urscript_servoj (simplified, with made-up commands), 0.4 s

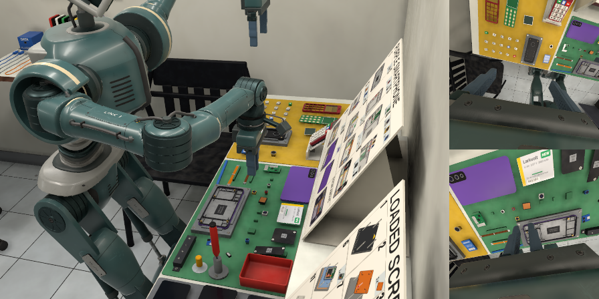R joints 87 18 -93 96 -92 86 -101, 428 -15 97, -1 0 -100, 0 -100 0, 17. L joints -12 122 30 110 125 -92 33, 365 337 320, 0 0 -100, 0 -100 0, 110. Torso joints 367. Base. Camera 698 -992 759, -28 81 -51, 95 29 -7
right: servoj([1.5248, 0.3112, -1.6269, 1.6807, -1.6138, 1.5046, -1.7680])
right: rq_move(215)
left: servoj([-0.2163, 2.1339, 0.5252, 1.9218, 2.1741, -1.6060, 0.5748])
left: rq_move(0)
set_torso([0.367])
set_base([0.000, 0.000, 0.0000])

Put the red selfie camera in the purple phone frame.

right: servoj([1.4500, 0.1983, -1.6748, 1.4881, -1.6786, 1.4358, -1.8365])
left: servoj([-0.2160, 2.1328, 0.5249, 1.9218, 2.1741, -1.6062, 0.5743])
